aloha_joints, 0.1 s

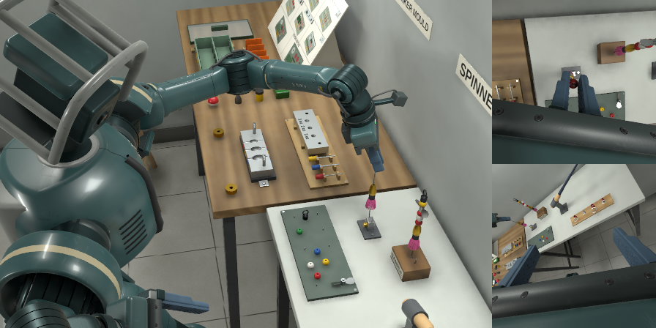R joints -27 72 93 130 -63 98 41, 276 -361 384, 68 35 -65, 9 -91 -40, 110. L joints 83 43 -68 88 -109 88 35, 591 240 195, 38 -4 -93, -10 -99 0, 13. Torso joints 351. Base. Camera 366 -790 1044, -4 77 -64, 100 3 -3
[1.444, 0.759, -1.185, 1.533, -1.903, 1.544, 0.606, 0.12, -0.473, 1.263, 1.616, 2.271, -1.099, 1.713, 0.715, 1.00, 0.351, 0.000, 0.000, 0.000]

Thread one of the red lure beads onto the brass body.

[1.392, 0.775, -1.226, 1.550, -1.931, 1.467, 0.622, 0.00, -0.474, 1.258, 1.613, 2.275, -1.101, 1.711, 0.713, 1.00, 0.352, 0.000, 0.000, 0.000]
